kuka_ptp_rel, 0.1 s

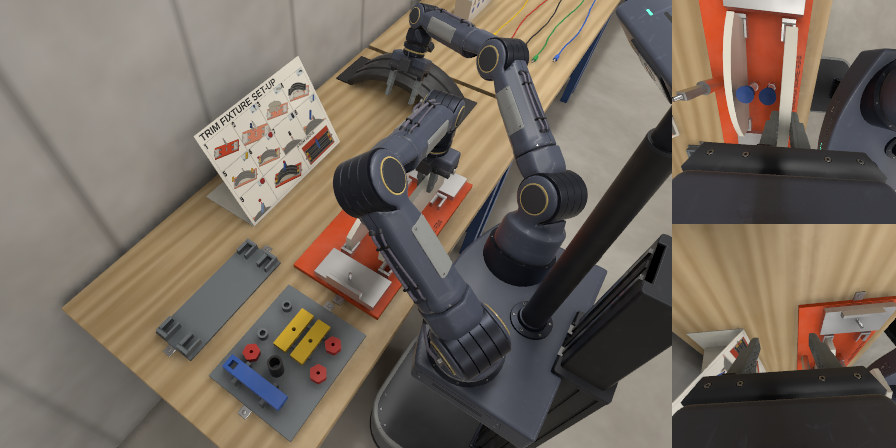R joints 28 54 0 36 5 93 -119, 576 -439 160, -1 43 -90, -100 0 1, 70. L joints -23 49 48 94 -43 77 -4, 319 -119 220, 0 0 -100, -100 0 0, 15. Torso joints 579. Base. Camera 62 595 1046, 35 -48 -80, -81 -58 -1

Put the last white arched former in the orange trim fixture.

R: PTP_REL {A1 -0.04, A2 -0.05, A3 -0.01, A4 0.09, A5 -0.01, A6 -0.05, A7 0.03}
L: PTP_REL {A1 -1.01, A2 2.12, A3 -1.27, A4 -0.25, A5 -1.18, A6 -1.75, A7 0.87}
L: GRIP(0.4)
